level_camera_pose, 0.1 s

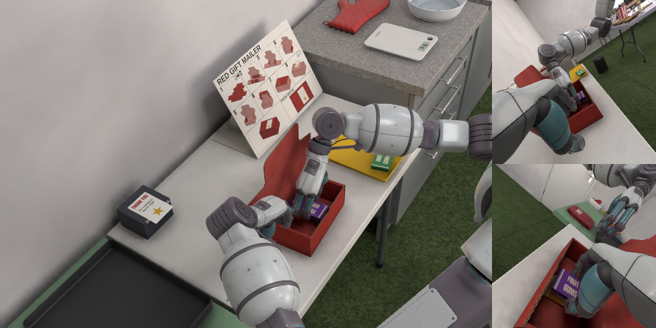R 83 1279 1139, -7 100 4, -52 0 -85, 50, tips 20 22 153, 30 92 154, 6 92 155. L -17 1193 972, 9 98 15, -52 17 -84, 59, tips 21 -18 153, 30 -98 154, 6 -98 155. Base. Camera 1338, -6 69 72, 100 8 0
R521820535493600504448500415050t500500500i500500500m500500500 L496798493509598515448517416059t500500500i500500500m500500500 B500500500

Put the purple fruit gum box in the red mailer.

R520825535492600504448499415035t500511499i500494499m500495499 L496798493509598515448517416060
